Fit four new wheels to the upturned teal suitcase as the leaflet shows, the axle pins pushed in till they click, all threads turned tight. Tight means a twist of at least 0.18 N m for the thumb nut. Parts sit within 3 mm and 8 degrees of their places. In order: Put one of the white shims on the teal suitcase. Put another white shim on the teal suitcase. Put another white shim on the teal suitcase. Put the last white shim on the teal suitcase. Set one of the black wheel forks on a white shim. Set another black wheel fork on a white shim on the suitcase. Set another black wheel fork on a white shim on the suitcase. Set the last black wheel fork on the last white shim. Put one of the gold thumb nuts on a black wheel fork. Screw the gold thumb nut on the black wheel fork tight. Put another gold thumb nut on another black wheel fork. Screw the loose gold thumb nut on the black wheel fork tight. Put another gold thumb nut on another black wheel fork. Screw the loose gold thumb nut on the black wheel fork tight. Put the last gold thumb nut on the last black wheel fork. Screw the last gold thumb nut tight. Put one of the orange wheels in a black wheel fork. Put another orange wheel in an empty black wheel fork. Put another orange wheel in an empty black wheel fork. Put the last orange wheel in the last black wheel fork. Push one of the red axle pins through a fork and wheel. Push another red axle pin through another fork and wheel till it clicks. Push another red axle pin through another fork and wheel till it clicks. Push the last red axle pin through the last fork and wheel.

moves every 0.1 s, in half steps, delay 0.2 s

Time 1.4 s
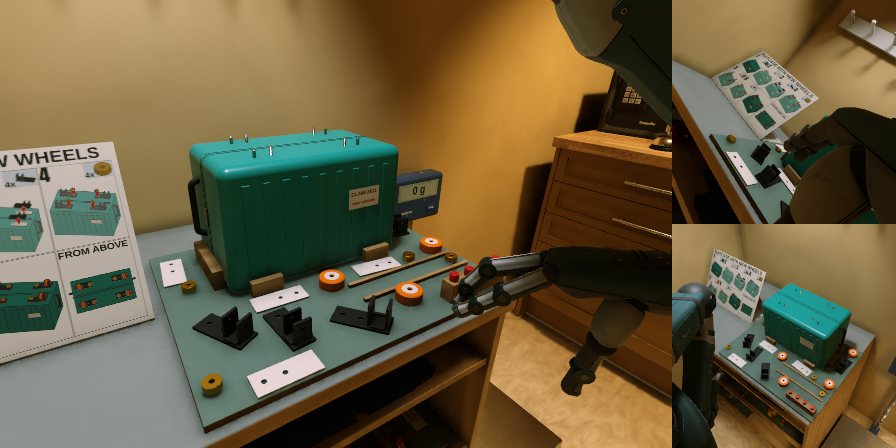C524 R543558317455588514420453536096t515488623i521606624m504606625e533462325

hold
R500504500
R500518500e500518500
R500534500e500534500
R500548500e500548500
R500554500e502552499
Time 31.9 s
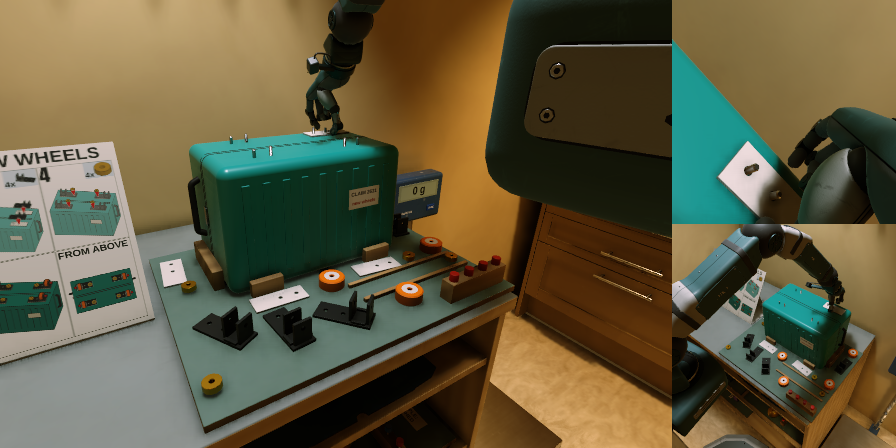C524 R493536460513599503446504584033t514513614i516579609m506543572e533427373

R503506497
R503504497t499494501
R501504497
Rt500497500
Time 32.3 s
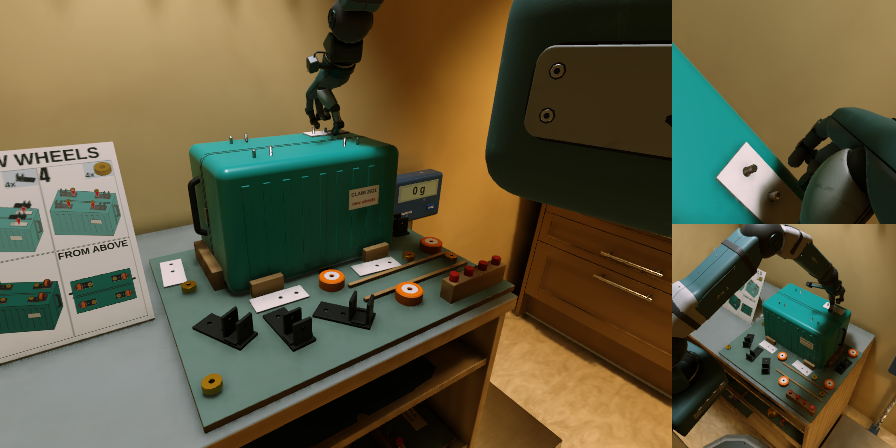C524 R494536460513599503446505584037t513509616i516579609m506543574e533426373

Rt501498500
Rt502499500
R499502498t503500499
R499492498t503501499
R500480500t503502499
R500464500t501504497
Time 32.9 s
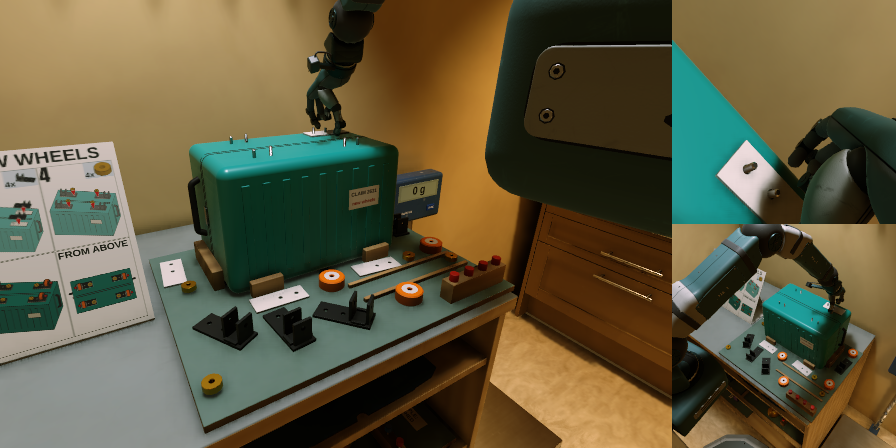C524 R494536459513599503446505584040t514506616i516579609m506543574e533426373

R500460500t501507493
R500470500
hold
hold
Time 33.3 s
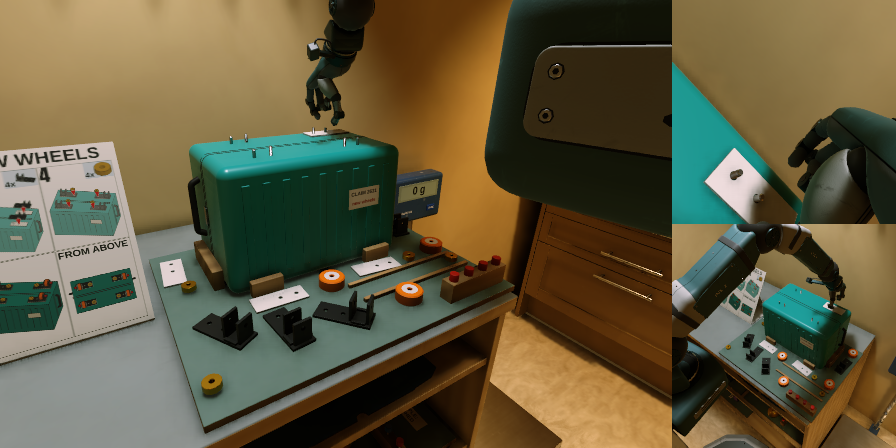C524 R494529459512599503446504584034t516512611i516579609m506543574e534422371

hold
Rt504502501i500503501m500500501
Rt526516504i500519506m499499515
Rt547536497i503540503m498528545
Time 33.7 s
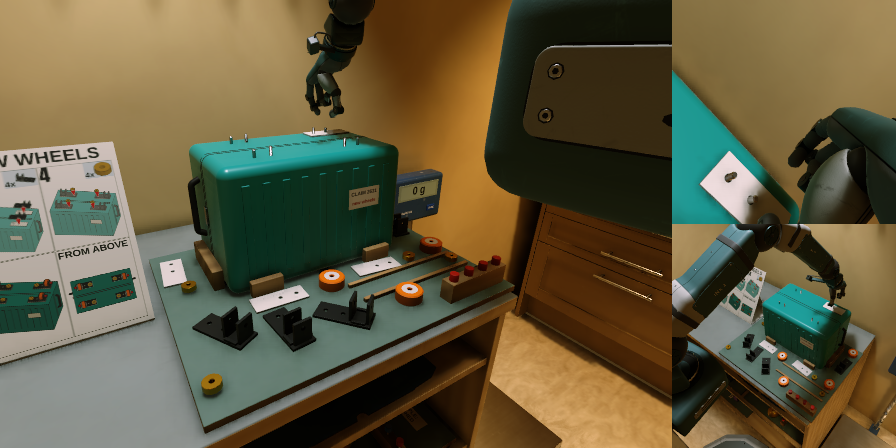C524 R494528459513599503446504584032t517514609i516580609m506543574e534422371

Rt549556482i506554490m497581545
Rt527565468i509539487m499602515
Rt495559466i509524485m500579487
Ri506510492
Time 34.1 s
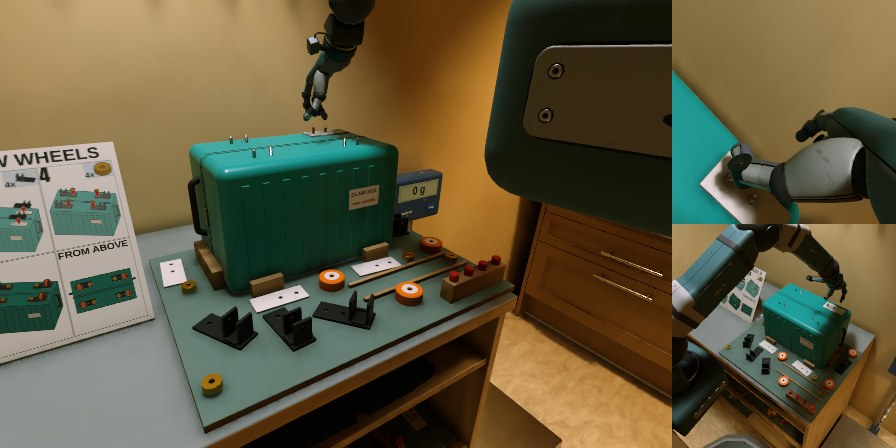C524 R494528459513599503446504584042t573567596i521633606m503613626e534422371

Rt490514490i503504497m501508494
Rt493499505i502492507m500481511
Rt492489514i502484515m500424514
Rt484483518i502472520m501397476
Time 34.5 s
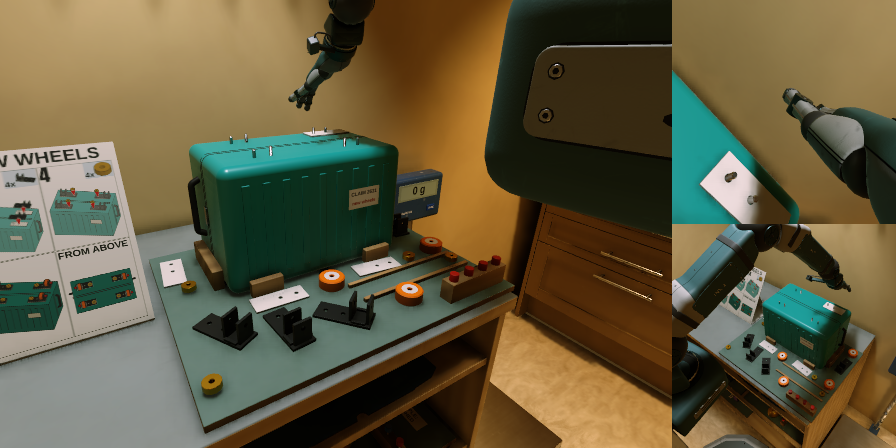C524 R494528459513599503446504584026t560601575i527641600m504643611e534422371

Rt478482514i502478514m501420442
Rt481487507i501488507
Rt488492503i500493503
Rt495497500m500501493
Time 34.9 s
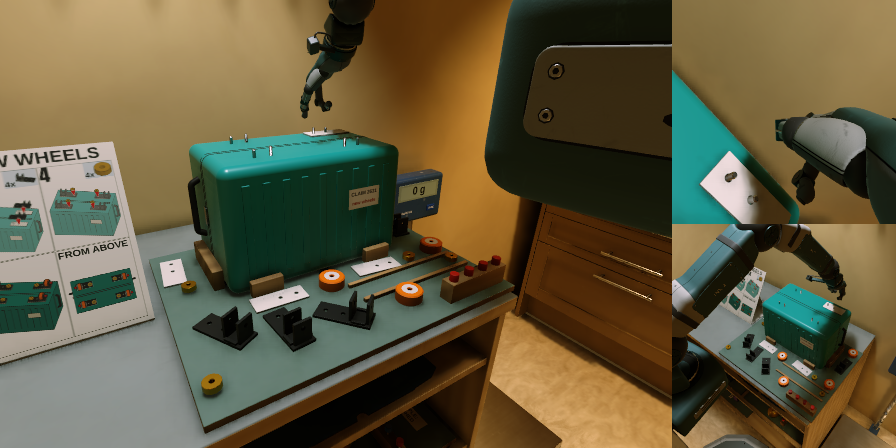C524 R494528459513599503446504584000t537583594i529614619m505540571e534422371

Rt499497501m500500498
R505494477t500498500
R512484437499502503500
R516478404497502503500
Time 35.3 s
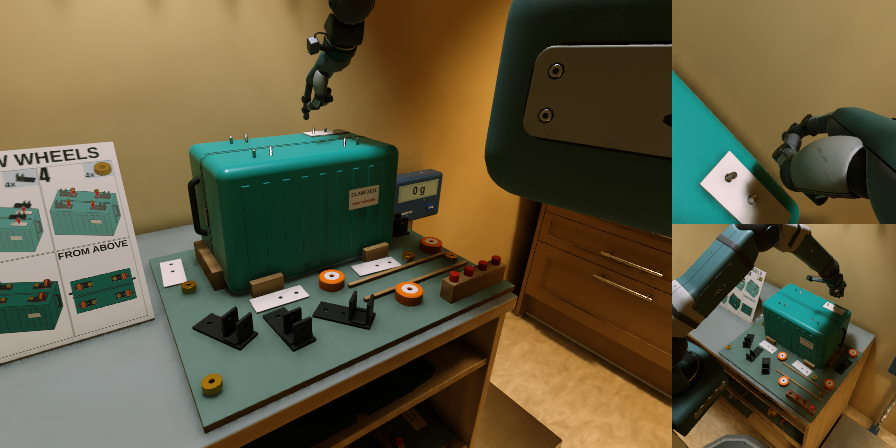C524 R494528458512599503445504584000t532579595i529611621m505540564e534420370

R519482392
R520490392496500501500
R520496392494502502500
R520500390494502502500
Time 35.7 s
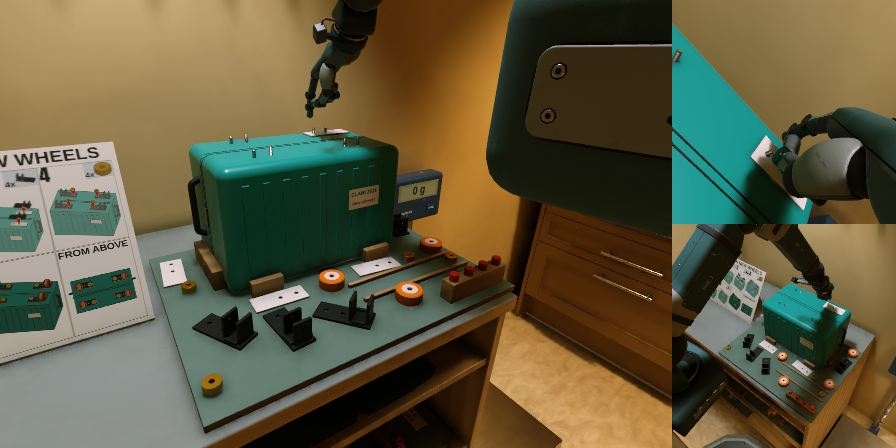C524 R498525437510599502446504584000t532578594i529610621m505540564e537406360

R520504390494500502500
R519508392494498502500
R517512393494498502500
R515522396494498502500
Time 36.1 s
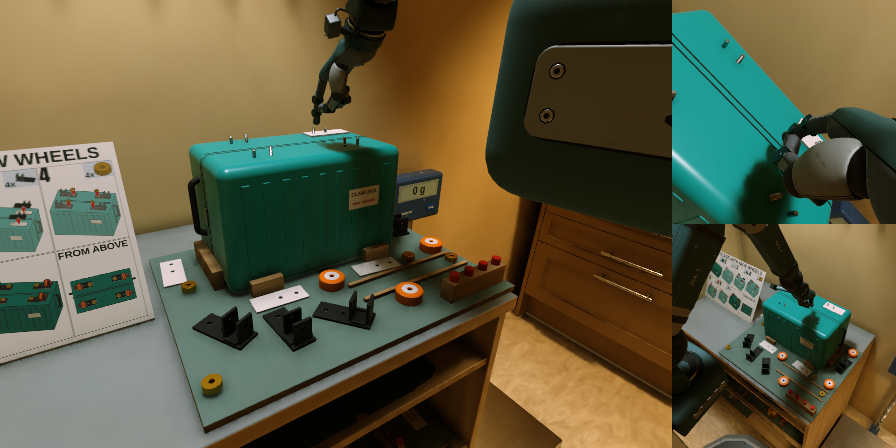C524 R503525414509600499446506584000t532578594i529610621m505540564e539397350

R514534398492498501500
R508552406491496499500
R499570422491496499500
R492588439491496499500
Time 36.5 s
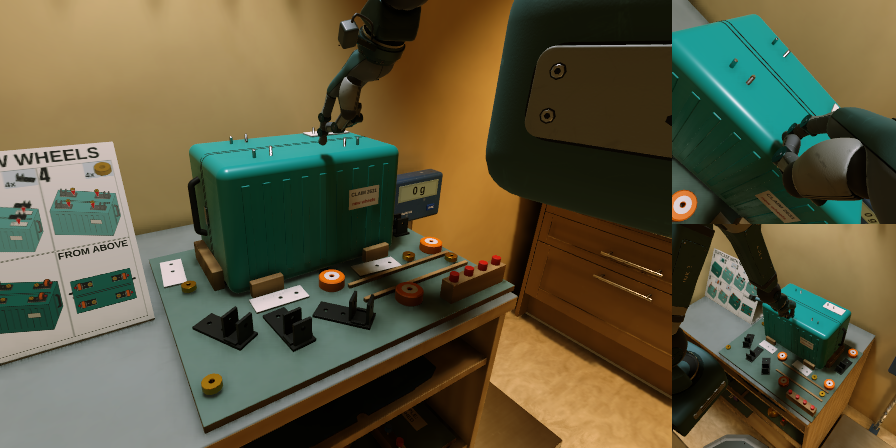C524 R506532393508600495444509583000t532578594i529610621m505540564e537395346

R486598458491496499500
R482604472493496498500
R481608481493498498500
R481608487493498498500
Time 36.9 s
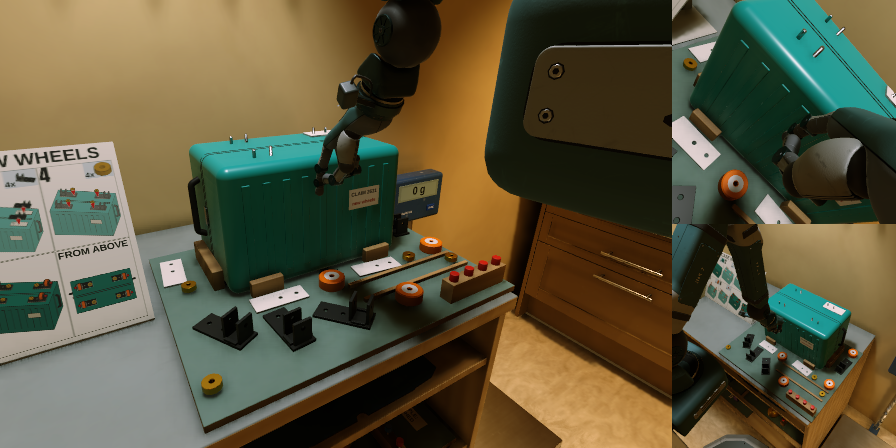C524 R504552383509599489442514580000t532578594i529610621m505540564e526409356

R483606493495498497500
R488596496
R493584498498500501500
R496560499
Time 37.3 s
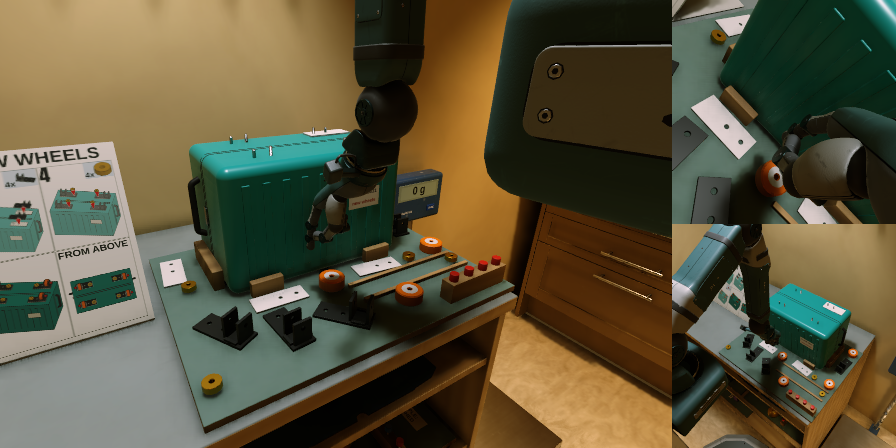C524 R501574381511598485441519579000t532578594i529610621m505540564e517429366

R498530501500500500500
R500506500
hold
hold
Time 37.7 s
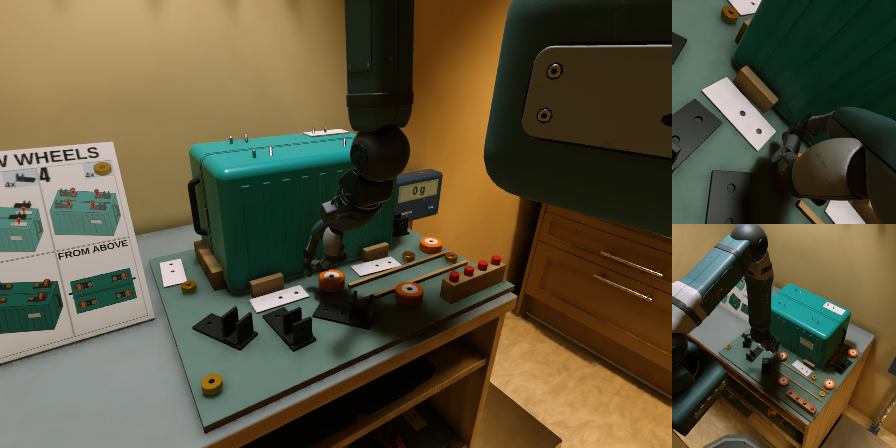C524 R500582381511598485441519579000t532578594i529610621m505540564e515437368

hold
R500514500
R500526500
R498528501
R498524501
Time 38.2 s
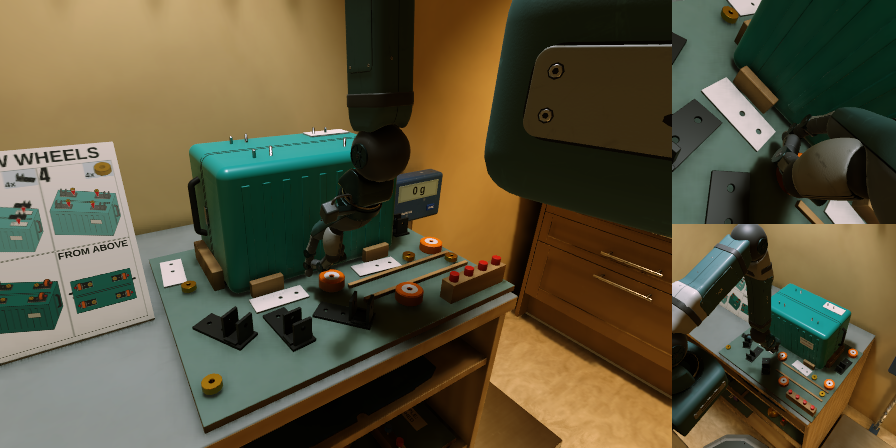C524 R500584381511598485441519579000t532578594i529610621m505540564e514440369

R500520500
R499514498
R484508491500494500500
R467502484500490500500
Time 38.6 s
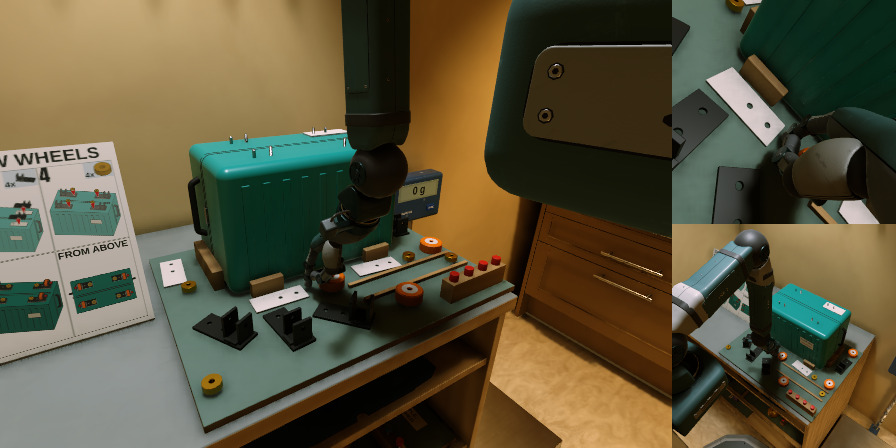C524 R500589381511598485441519579000t532578594i529610621m505540564e513444369

R458500481500488500500
R459500480500488500500
R475500487500492500500
hold
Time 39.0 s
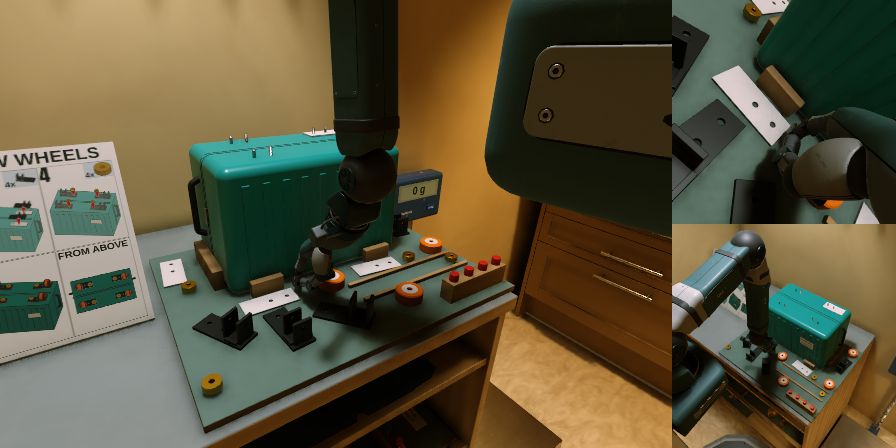C524 R494589378512598486436519575000t532578594i529610621m505540564e508444365

Ri500499500
hold
R497498499
R497488499500498500500
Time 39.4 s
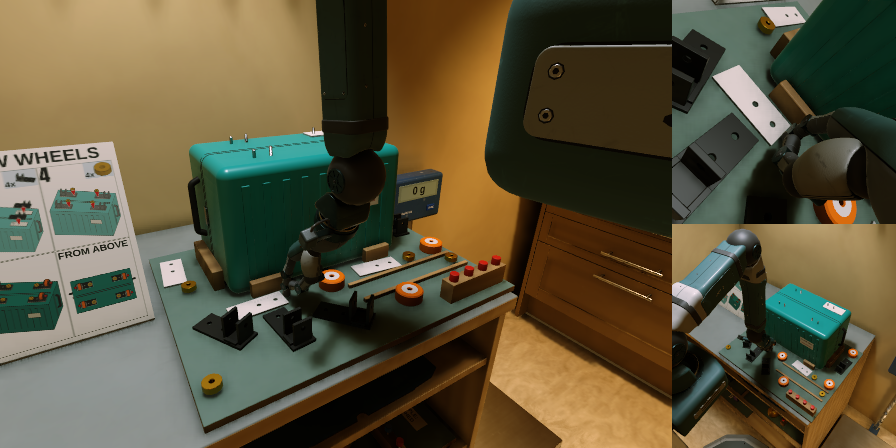C524 R492589377513598486434519573000t532578594i529610621m505540564e507444365

R490478497499496498500
R466478488497490497500
R439484476494484496500
R420492470494480494500
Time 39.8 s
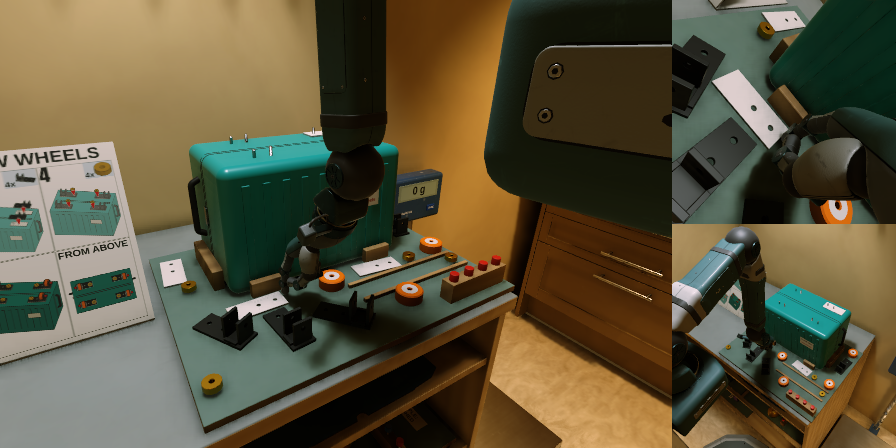C524 R490587376514598486433520572000t532578594i529609621m505540564e506441362

R415496467493480492500
R423498471493482492500
R435502476494486494500
R458512482497492497500
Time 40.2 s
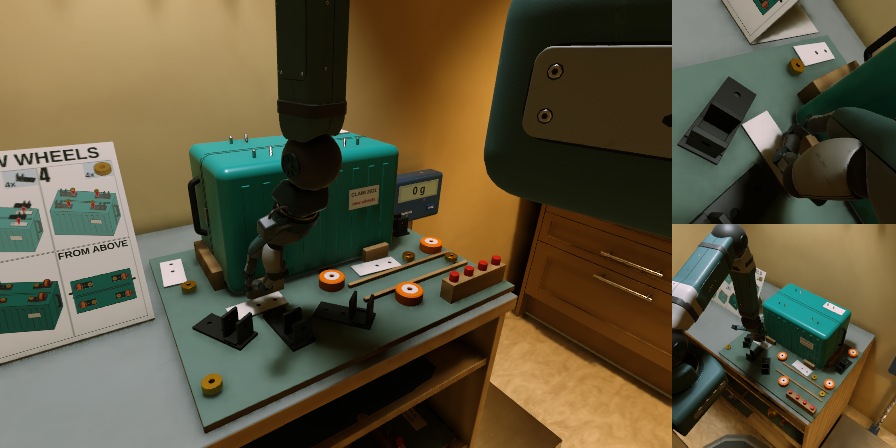C524 R474585370521596484425526560000t532578594i529609621m505540564e499440354

R485520492
R508516504500502500500
R521506512500506500500
R531500517500510500500
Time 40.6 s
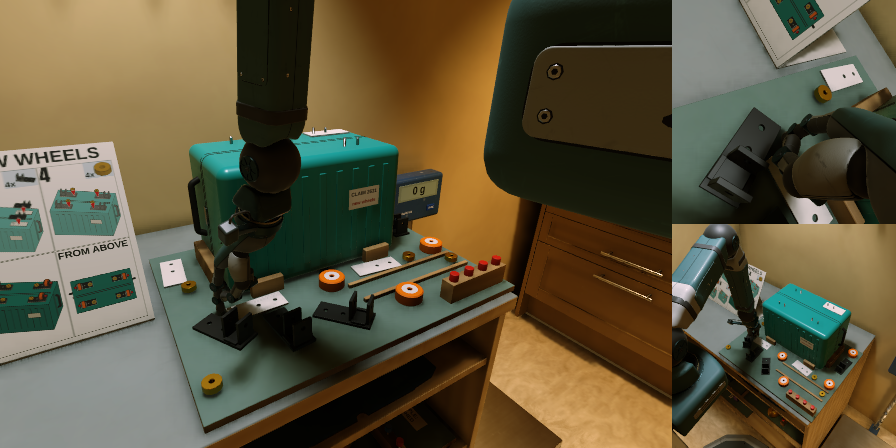C524 R468588367524596483423529556000t532578594i529609621m505540564e496443352

R538500519500510500500
R541500522500510500500
R541500522500510500500
R540500524500512500500
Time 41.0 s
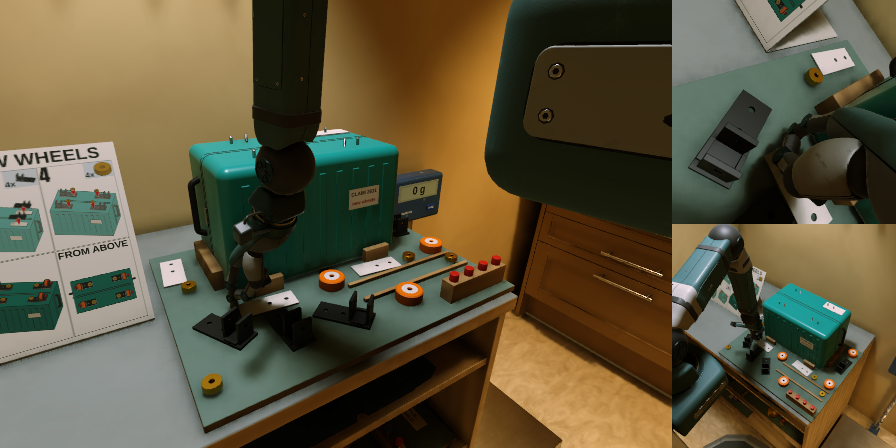C524 R474588371523596481426529561000t532578594i529610621m505540564e500443356

R537500521500510500500
R524500515500506500500
hold
hold
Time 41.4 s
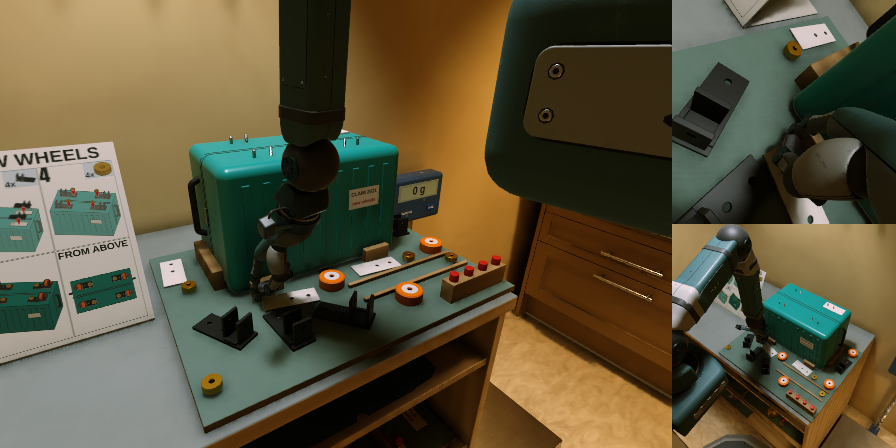C524 R482588375521596480431529566000t532578594i529610621m505540564e503442360

hold
R500492500
R497482499
R497472497
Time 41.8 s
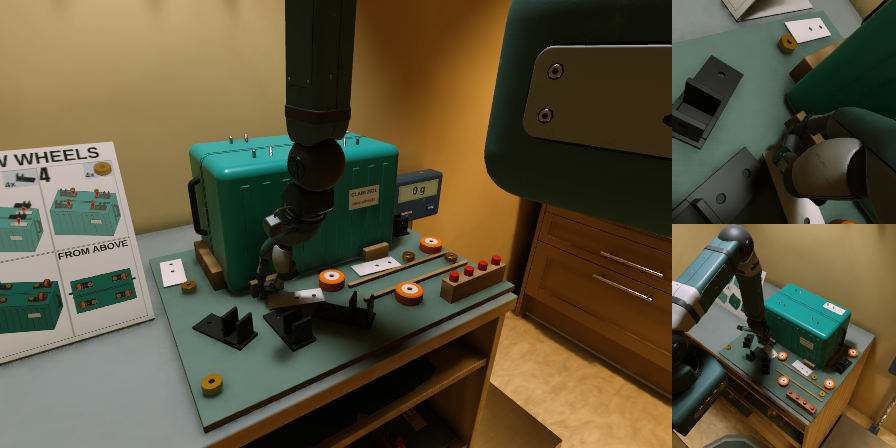C524 R482588376521596480431529566000t532578594i529610621m505540564e504442360

R497466499
R500458500
R500452500
R500466500
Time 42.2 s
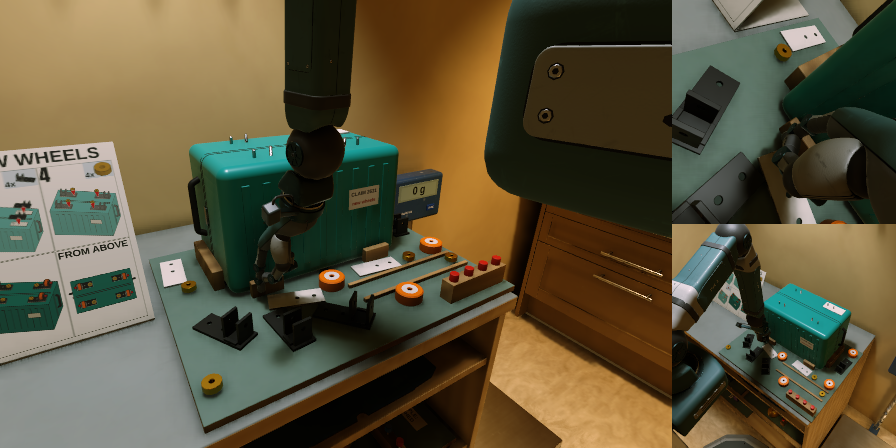C524 R482582375521596480431529566000t532578594i529610621m505540564e505435358

hold
hold
hold
Rt500498502i499500500
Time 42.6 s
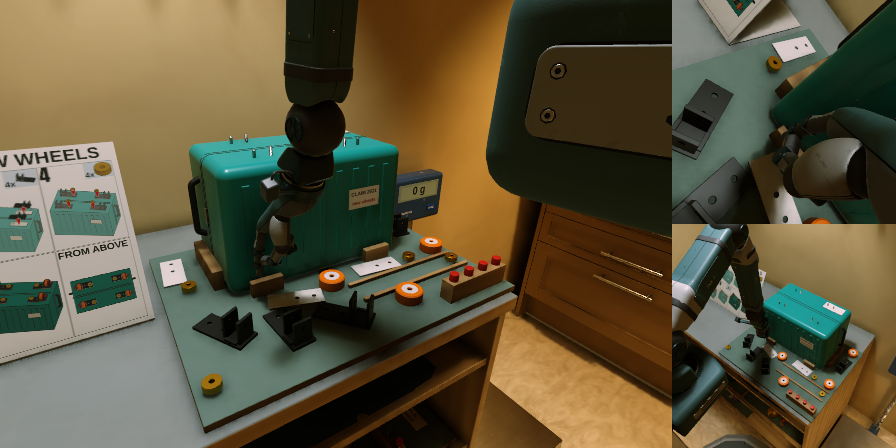C524 R482576375521596480431529566000t532578594i529610621m505540564e506431357

Rt499485515i496499501m500501501
Rt494456530i491498502m501502505
Rt489429529i489497503m501501506
Rt487431515m501502508
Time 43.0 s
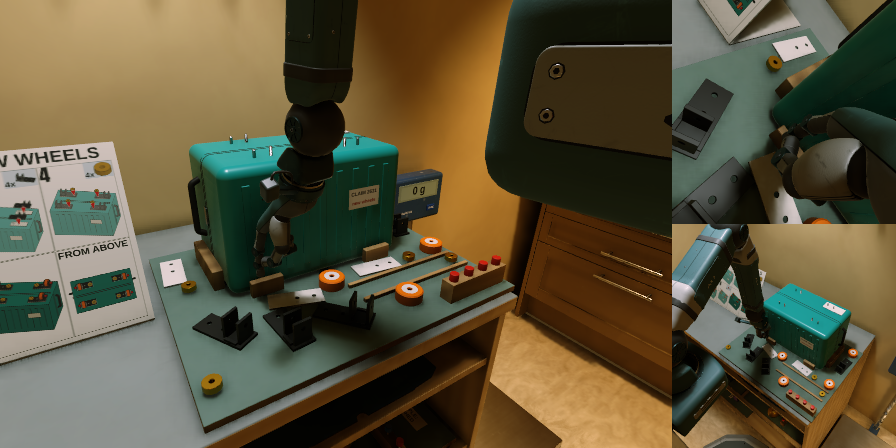C524 R482576375521596480431529566000t532570603i526609622m505540565e506431357

Rt488449500i495497501
Rt492473495m500502504
hold
hold
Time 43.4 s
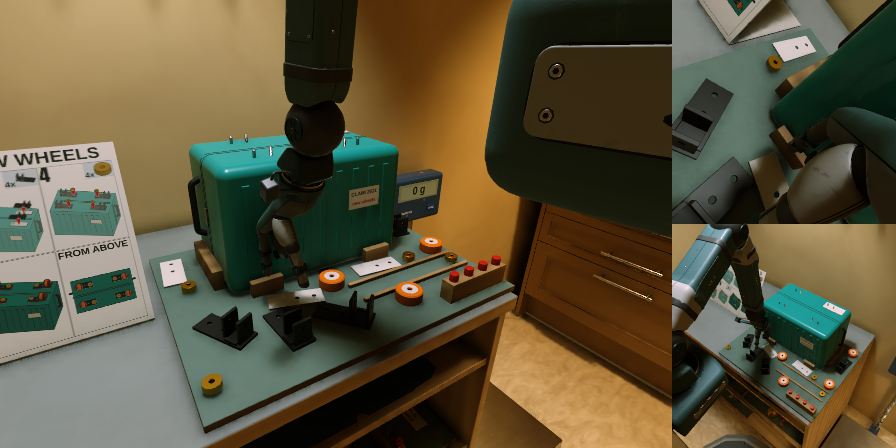C524 R482576375521596480431529566063t518496625i516606624m506543573e506431357

R510500499503512508500t499514501i499489502
R521500499506524517500t500516500
R524500502507530521500t500514497i500487500
R523500507505530521500t500510491i500489493
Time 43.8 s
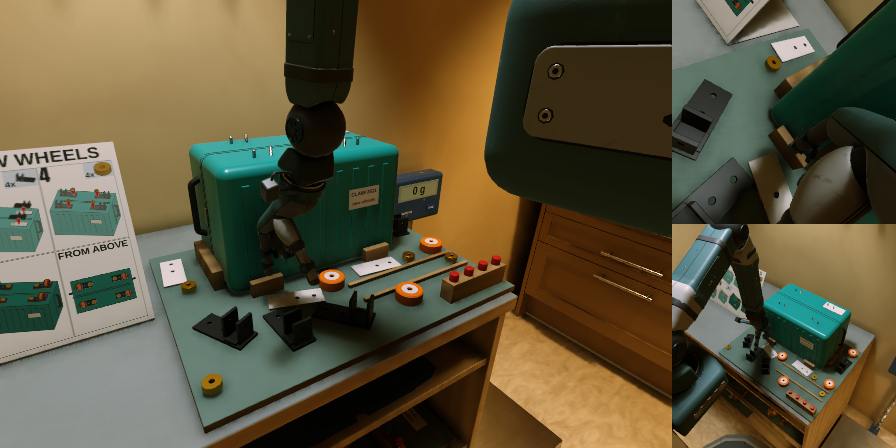C524 R483576375516596480434526570061t515496624i515599625m506543574e507431358

R520502510505530520500t500511485i500490489
R519502513505528520500t501510491i500490491
R519502513505528521500t500511499i501487496m500500498
R518502515505528521500t500500497i500497493m500501500
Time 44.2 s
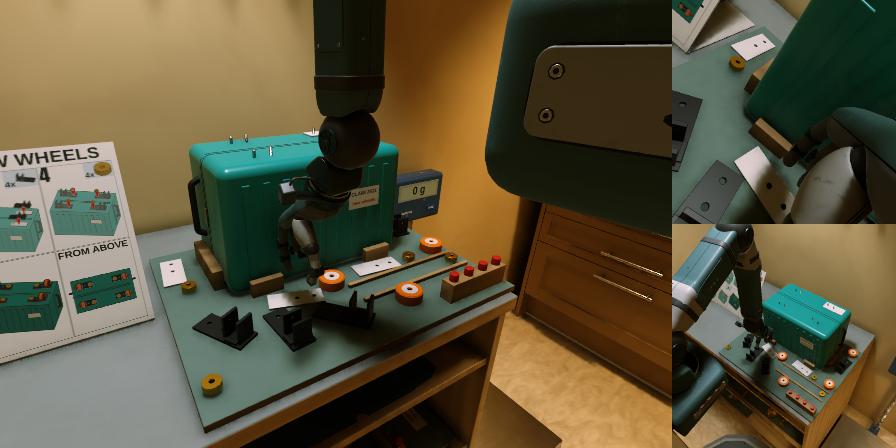C524 R486576377497598482448514584036t515513613i515583617m506543574e509433362

R517504518505528521500t499498496m500500501
R515504520506526523500t500496496m500500501
R509502527504526524500t500498498
R506502530503524522500
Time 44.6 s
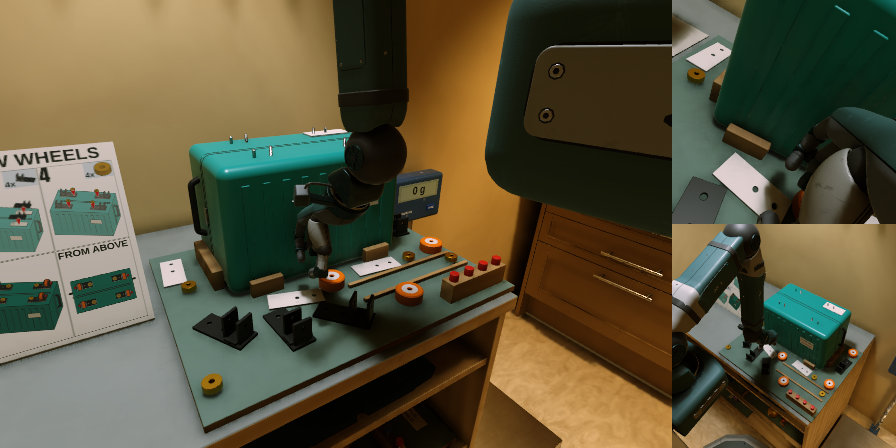C524 R489577380478597487465504593031t515515609i516578610m506544574e511438366

R503502522503516514500
hold
R501500502
hold
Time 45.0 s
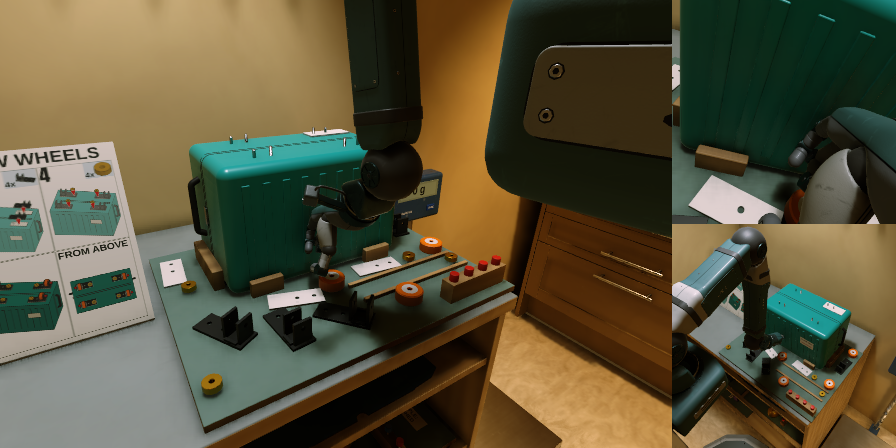C524 R489577385465593493478499598032t516514608i515579609m506544575e512442368

R498502501500500500500
R488518496501498502500
R477534493501496502500
R472542493499496503500
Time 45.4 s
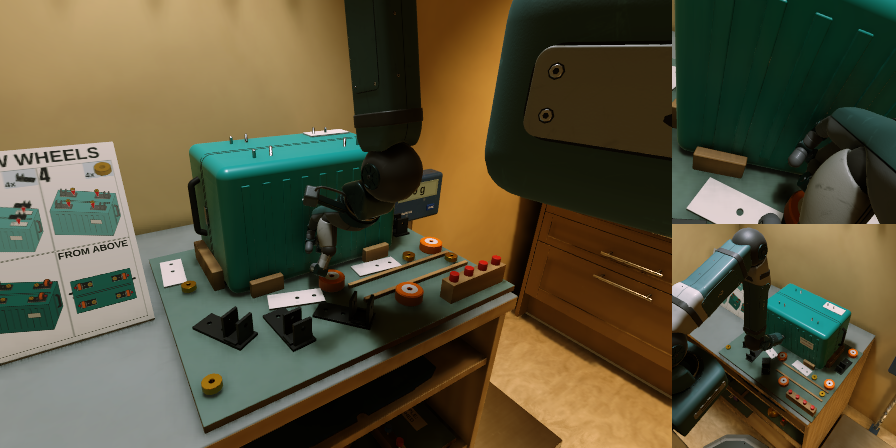C524 R488578385464593493477498597032t516514608i515579609m506544575e512444368

R474544492499496503500
R481542494
R488540496500498500500
R495534497500498500500
